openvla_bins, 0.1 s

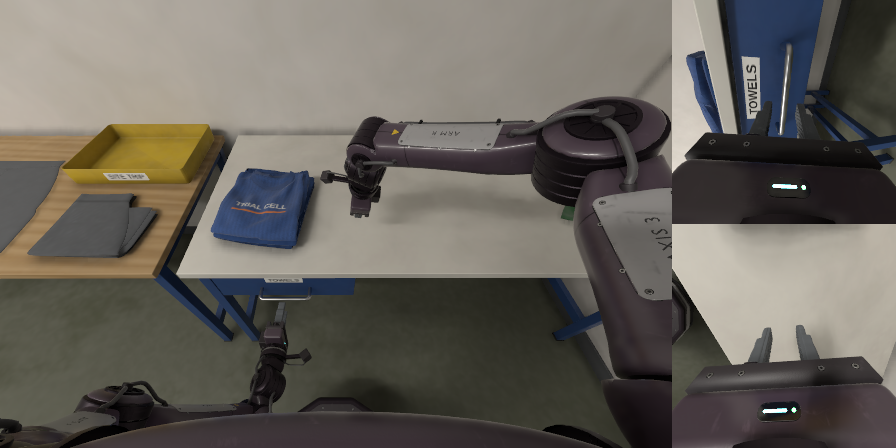R 65 -47 725, 1 32 95, 12 -94 32, 34. L -165 269 791, 0 -58 81, 0 81 58, 34. Base. Head 0 50. Camera 1478, 0 -64 -77

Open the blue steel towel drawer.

128 128 128 128 128 128 79 128 128 128 128 128 128 78 128 128 128 128 128
